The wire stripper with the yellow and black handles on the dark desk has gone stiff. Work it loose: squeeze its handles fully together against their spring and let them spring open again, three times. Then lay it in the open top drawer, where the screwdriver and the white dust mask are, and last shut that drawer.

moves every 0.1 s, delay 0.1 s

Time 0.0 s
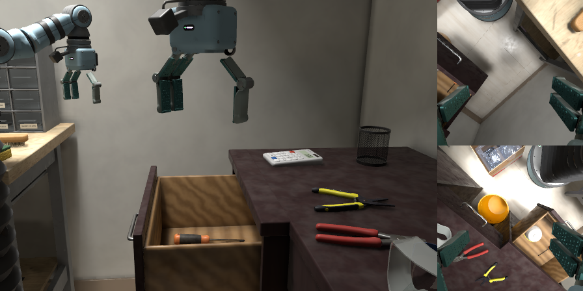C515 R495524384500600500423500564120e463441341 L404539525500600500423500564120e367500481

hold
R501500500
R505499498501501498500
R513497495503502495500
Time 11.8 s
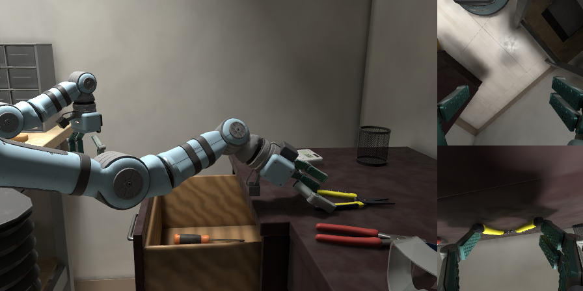C515 R556573436585553503504488599112e460550398 L404583525500600500423500564120e367545481

R503502501
R501500500500499500480
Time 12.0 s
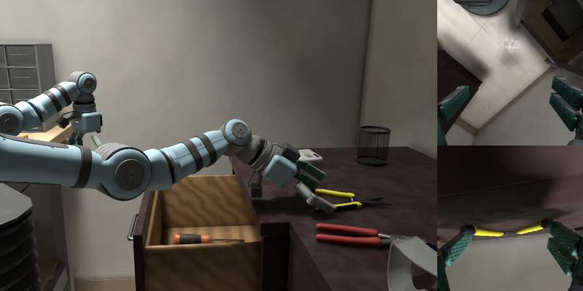C515 R557574436585553501504491600120e461548399 L404583525500600500423500564120e367545481

R500499500
R499499500500500500460
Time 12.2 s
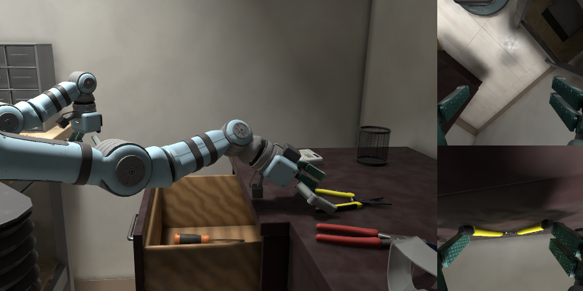C515 R557574436585552502503491600110e461548399 L404583525500600500423500564120e367545481

R497498500501500500500
R495500498502501500490
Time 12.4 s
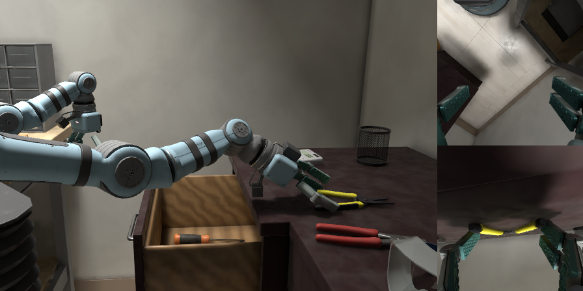C515 R557573437585552503503490599078e460549399 L403583525500600500423500564120e367545481

R496500497504501500490
R495499498504500500490
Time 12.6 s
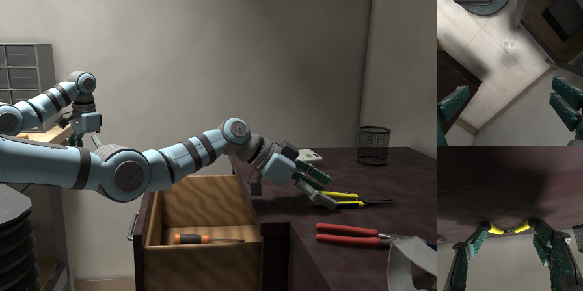C515 R556573436585552503504488599077e460552397 L404583525500600500423500564120e367545481

R497499499503500501490
R499500500501500500490
